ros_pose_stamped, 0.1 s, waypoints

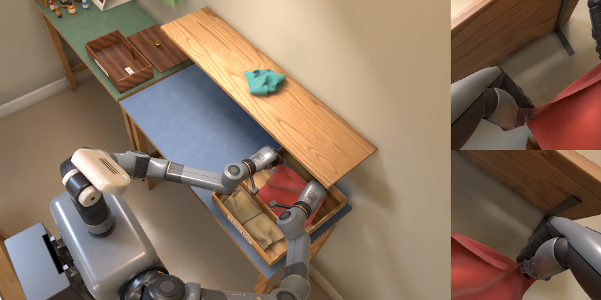R 753 -110 1044, 68 20 -70, 68 16 71, 0, tips 13 39 124, 24 48 124, 6 52 125, -13 47 121. L 721 57 1025, 71 -7 -70, -70 -12 -71, 0, tips 15 -42 123, 24 -50 125, 6 -51 126, -13 -48 121. Base. Camera 42 -456 2259, 36 44 -82, 82 -57 5
right_pose: {position: {x: 0.7532, y: -0.1102, z: 1.0444}, orientation: {x: 0.567, y: 0.727, z: 0.315, w: 0.224}}
right_gripper: {position: 0.0000}
right_thumb: {thumb_x: 0.0126, thumb_y: 0.0389, thumb_z: 0.1238}
right_index: {index_x: 0.0235, index_y: 0.0479, index_z: 0.1241}
right_middle: {middle_x: 0.0056, middle_y: 0.0522, middle_z: 0.1251}
right_ring: {ring_x: -0.0126, ring_y: 0.0473, ring_z: 0.1208}
left_pose: {position: {x: 0.7210, y: 0.0575, z: 1.0251}, orientation: {x: -0.678, y: 0.623, z: -0.313, w: 0.233}}
left_gripper: {position: 0.0000}
left_thumb: {thumb_x: 0.0145, thumb_y: -0.0420, thumb_z: 0.1225}
left_index: {index_x: 0.0237, index_y: -0.0495, index_z: 0.1246}
left_middle: {middle_x: 0.0056, middle_y: -0.0507, middle_z: 0.1261}
left_ring: {ring_x: -0.0126, ring_y: -0.0479, ring_z: 0.1211}
base: {forward: 0.0000, left: 0.0000, turn_left: 0.000}

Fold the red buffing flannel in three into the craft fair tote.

right_pose: {position: {x: 0.7237, y: -0.1159, z: 1.0228}, orientation: {x: 0.567, y: 0.726, z: 0.318, w: 0.225}}
right_thumb: {thumb_x: 0.0219, thumb_y: 0.0726, thumb_z: 0.1066}
right_index: {index_x: 0.0217, index_y: 0.0293, index_z: 0.1148}
right_middle: {middle_x: 0.0056, middle_y: 0.0421, middle_z: 0.1198}
right_ring: {ring_x: -0.0126, ring_y: 0.0481, ring_z: 0.1210}
left_pose: {position: {x: 0.6899, y: 0.0520, z: 1.0022}, orientation: {x: -0.677, y: 0.622, z: -0.315, w: 0.235}}
left_thumb: {thumb_x: 0.0214, thumb_y: -0.0718, thumb_z: 0.1075}
left_index: {index_x: 0.0218, index_y: -0.0296, index_z: 0.1150}
left_middle: {middle_x: 0.0056, middle_y: -0.0383, middle_z: 0.1190}
left_ring: {ring_x: -0.0131, ring_y: -0.0478, ring_z: 0.1211}
base: {forward: 0.0000, left: 0.0000, turn_left: -0.001}
